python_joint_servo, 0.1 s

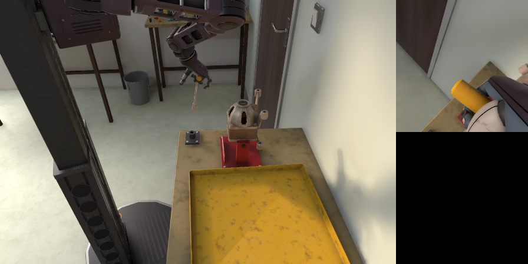R joints 78 7 -125 110 38 -69 138, 362 70 246, -22 21 -95, 95 -16 -26, 52, tips 12 -11 103, 17 26 67, 3 81 106, -8 27 53, -15 24 49. Torso joints 905. Base. Camera 53 -822 767, 26 74 -62, 93 -36 -4
arm.servo_j([1.361, 0.130, -2.188, 1.916, 0.665, -1.197, 2.404])
arm.gripper.move(0.052)
arm.move_thumb(0.012, -0.011, 0.103)
arm.move_index(0.017, 0.026, 0.067)
arm.move_middle(0.003, 0.081, 0.106)
arm.move_ring(-0.008, 0.027, 0.053)
arm.move_little(-0.015, 0.024, 0.049)
torso.move(0.905)
base.move(0.000, 0.000, 0.000)

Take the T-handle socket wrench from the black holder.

arm.servo_j([1.170, 0.228, -2.209, 1.896, 0.276, -1.073, 2.180])
arm.move_index(0.017, 0.026, 0.068)
arm.move_ring(-0.009, 0.029, 0.050)
arm.move_little(-0.013, 0.024, 0.048)
torso.move(0.907)
